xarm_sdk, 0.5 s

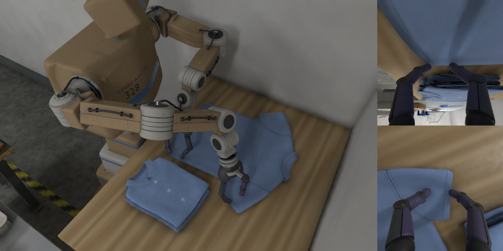R 557 -203 820, 31 -22 -93, -58 -81 0, 36, tips 0 -27 146, 0 26 147. L 291 -112 821, -4 -42 -91, 100 -9 0, 36, tips 0 26 146, 0 -26 146. Base. Camera 622 -723 1744, -28 61 -74, 92 39 -2
right.set_servo_cartesian([557.1, -203.3, 820.5, -180.0, -22.0, -35.5])
right.set_gripper_position(241)
right.move_thumb(0.0, -26.7, 146.1)
right.move_index(0.0, 25.7, 146.7)
left.set_servo_cartesian([290.7, -111.9, 821.0, 180.0, 24.9, 84.7])
left.set_gripper_position(241)
left.move_thumb(0.0, 26.3, 146.3)
left.move_index(0.0, -26.0, 146.4)
base.move(0.0, 0.0, 0.0)

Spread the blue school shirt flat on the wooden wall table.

right.set_servo_cartesian([557.7, -201.7, 818.7, -179.9, -22.0, -35.5])
right.move_thumb(0.0, -26.2, 146.6)
right.move_index(0.0, 26.0, 146.8)
left.set_servo_cartesian([290.5, -112.0, 818.4, 179.9, 24.9, 84.8])
left.set_gripper_position(238)
left.move_thumb(0.0, 25.8, 145.9)
left.move_index(0.0, -26.1, 146.8)
base.move(0.2, -0.1, 0.0)
